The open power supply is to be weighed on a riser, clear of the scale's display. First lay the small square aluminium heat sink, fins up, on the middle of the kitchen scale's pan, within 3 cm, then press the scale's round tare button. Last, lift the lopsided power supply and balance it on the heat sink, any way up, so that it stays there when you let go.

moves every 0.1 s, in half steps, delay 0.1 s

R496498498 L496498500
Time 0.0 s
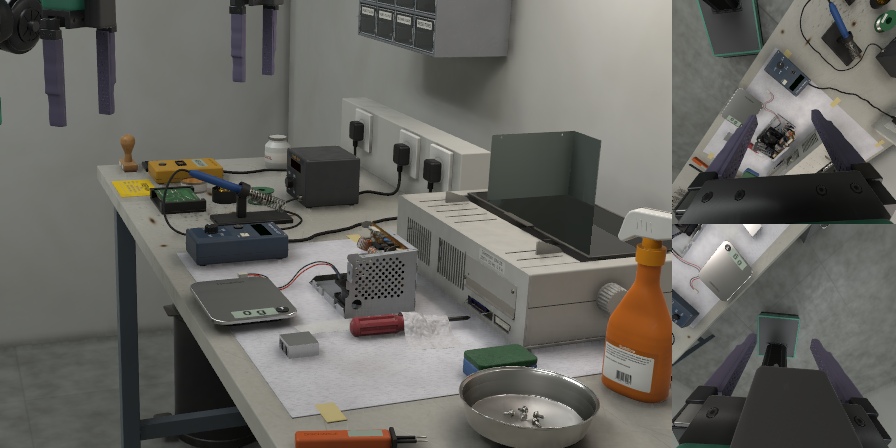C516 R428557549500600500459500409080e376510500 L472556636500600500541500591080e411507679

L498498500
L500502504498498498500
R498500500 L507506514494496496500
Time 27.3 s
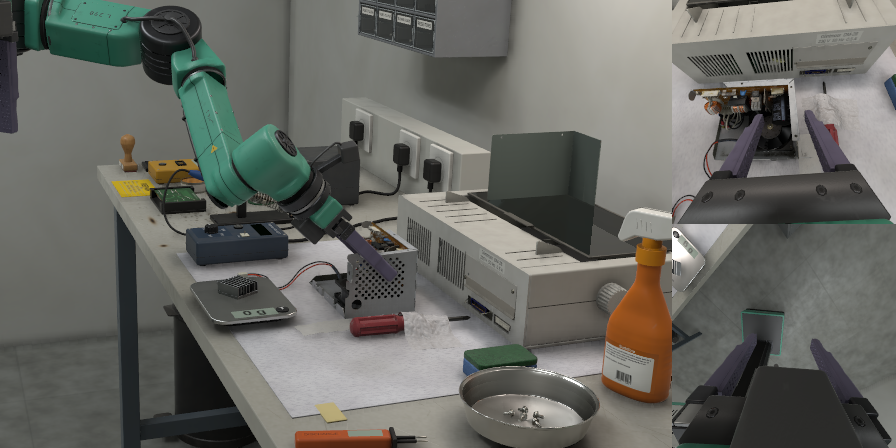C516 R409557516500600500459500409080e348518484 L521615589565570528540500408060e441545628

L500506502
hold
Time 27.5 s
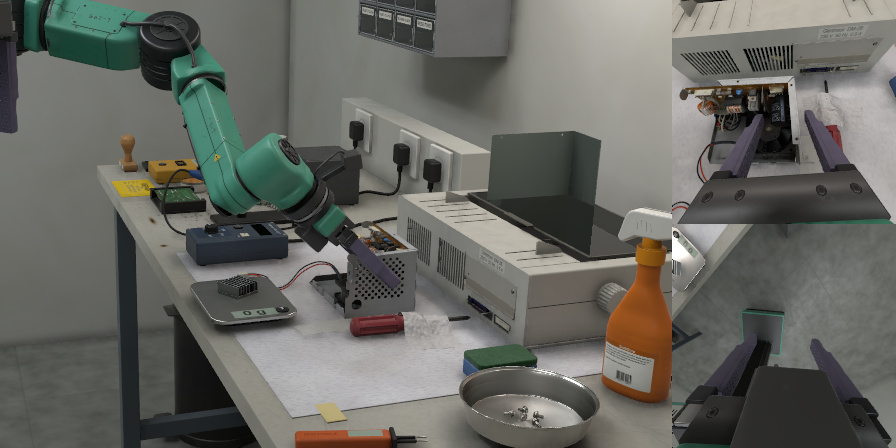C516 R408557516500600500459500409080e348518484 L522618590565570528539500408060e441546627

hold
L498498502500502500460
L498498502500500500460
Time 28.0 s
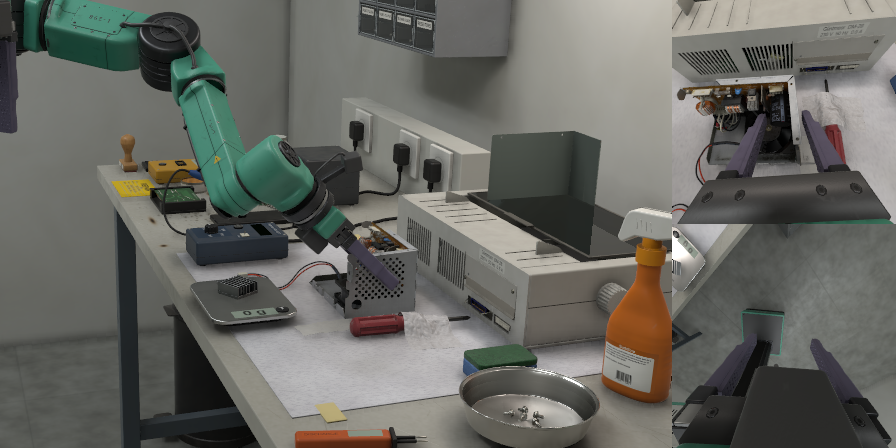C516 R408557516500600500459500409080e348518484 L522618590565570528539500408037e441546628

L498496500
L498488500
L496478500
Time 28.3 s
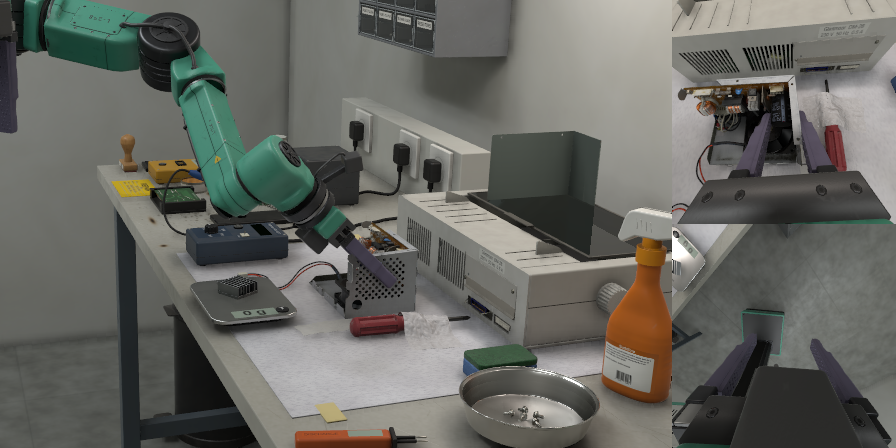C516 R408557516500600500459500409080e348518484 L522618590565570528539500408036e441546628

L488458501
L474442500502500498500
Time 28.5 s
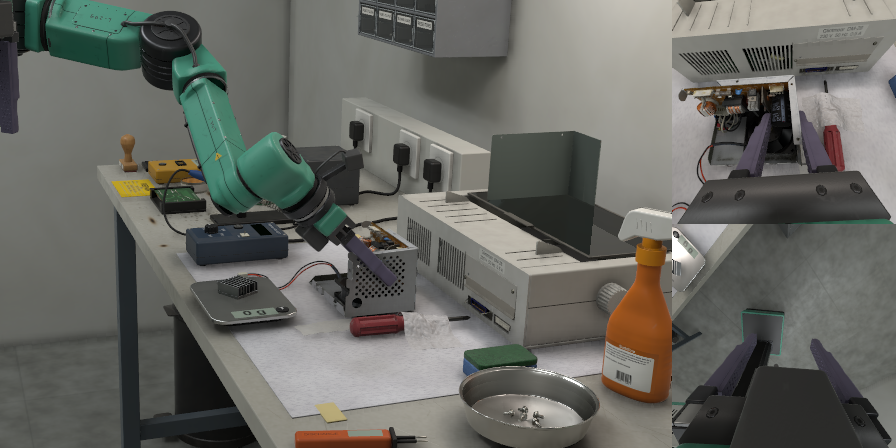C516 R409557516500600500459500409080e348518484 L522617589565571527539499408036e441545629

L453438493e503462520
L435448489e503466518
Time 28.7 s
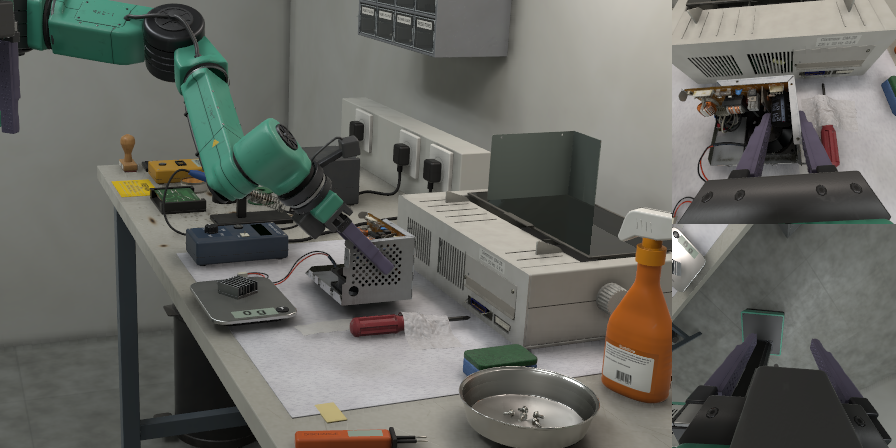C516 R409557516500600500459500409080e347518484 L519611589565571527539499408036e441542632

L421464486e499474516
L415476486
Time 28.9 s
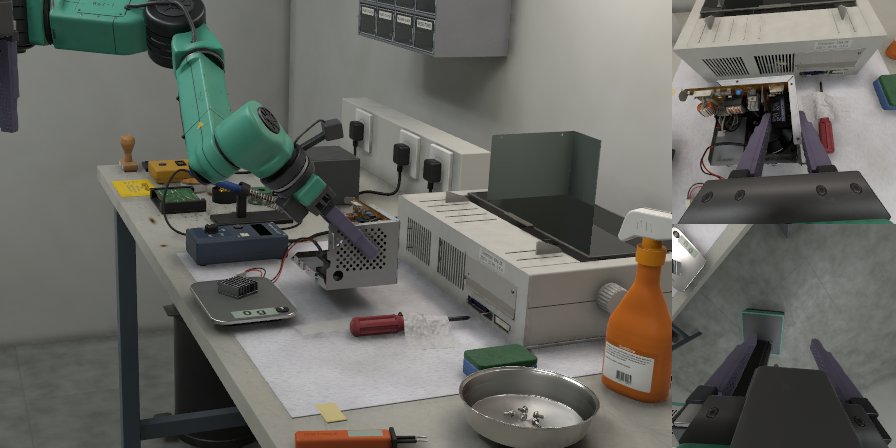C516 R409557516500600500459500409080e347518484 L513606588565571527539499408036e442538634

L415482484
L415488484
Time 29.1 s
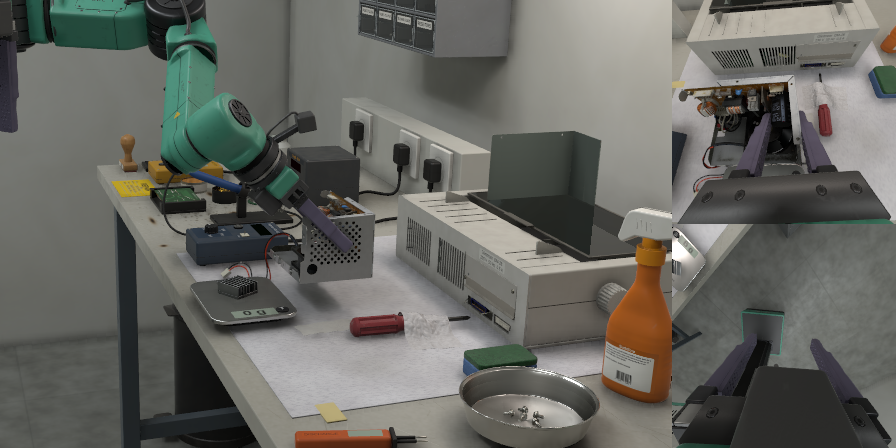C516 R409557516500600500459500409080e347518484 L504604586565571527539499408036e442536636

L413492484
L413496486
